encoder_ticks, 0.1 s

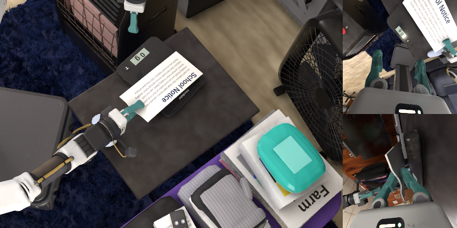R joints 50 116 54 90 76 22 -106, 512 15 736, 61 77 -17, -10 -14 -99, 2. L joints 3 34 0 105 0 41 -4, 473 204 886, 0 0 -100, 0 -100 0, 72. Torso joints 627. Camera 592 -464 1929, 1 37 -93, 99 15 7
2613,3372,2665,3076,2911,2304,847,2,2086,2432,2045,3241,2050,2518,2005,72,627

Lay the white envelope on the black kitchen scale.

2572,3431,2718,3041,2944,2237,784,0,2086,2431,2045,3242,2051,2519,2005,72,627
